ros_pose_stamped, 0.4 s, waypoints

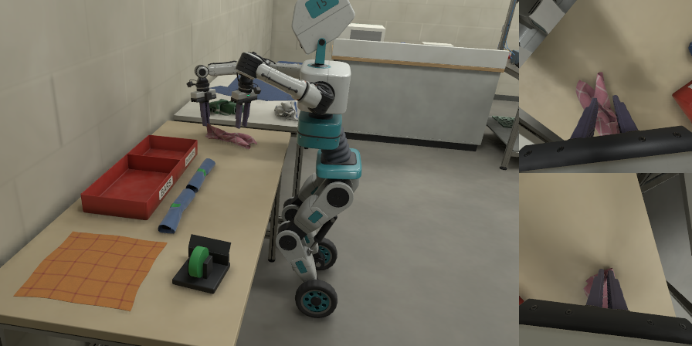R 608 -120 51, -12 8 -99, -54 -84 0, 9. L 402 15 109, 8 -5 -100, 55 84 0, 34. Base. Camera 43 1951 770, 12 -90 -42, -99 -16 5
right_pose: {position: {x: 0.6081, y: -0.1197, z: 0.0513}, orientation: {x: -0.957, y: 0.283, z: 0.066, w: 0.021}}
right_gripper: {position: 0.0086}
left_pose: {position: {x: 0.4016, y: 0.0153, z: 0.1093}, orientation: {x: 0.284, y: 0.958, z: -0.013, w: 0.047}}
left_gripper: {position: 0.0343}
base: {forward: 0.0000, left: 0.0000, turn_left: 0.000}

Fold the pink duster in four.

right_pose: {position: {x: 0.6082, y: -0.1197, z: 0.0509}, orientation: {x: -0.957, y: 0.283, z: 0.066, w: 0.021}}
right_gripper: {position: 0.0066}
left_pose: {position: {x: 0.3893, y: 0.0224, z: 0.1116}, orientation: {x: 0.284, y: 0.958, z: -0.013, w: 0.043}}
base: {forward: -0.0001, left: 0.0000, turn_left: 0.000}
